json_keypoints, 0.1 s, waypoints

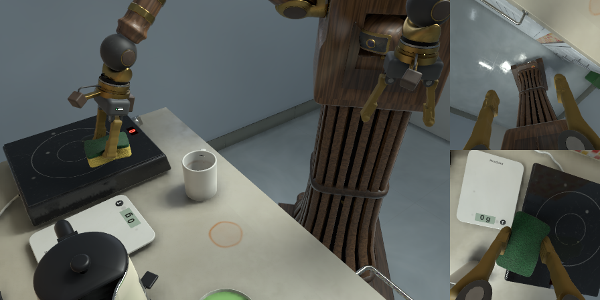R 475 -629 141, 25 -24 -94, -70 -71 -1, 51. L 430 -27 244, 0 0 -100, 0 -100 0, 100. Camera 1098 -239 630, -79 -15 -60, -18 98 -1
{"right": {"points": [445.2, -600.5, 253.5, 499.7, -603.5, 140.8, 449.6, -654.0, 140.4]}, "left": {"points": [429.9, -27.0, 364.3, 429.8, -86.9, 244.2, 429.8, 33.1, 244.4]}}

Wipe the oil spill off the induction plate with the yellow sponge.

{"right": {"points": [432.2, -629.6, 245.3, 486.0, -632.1, 132.5, 438.2, -683.4, 132.6]}, "left": {"points": [430.1, -27.5, 365.0, 430.1, -87.4, 244.9, 430.1, 32.6, 245.1]}}
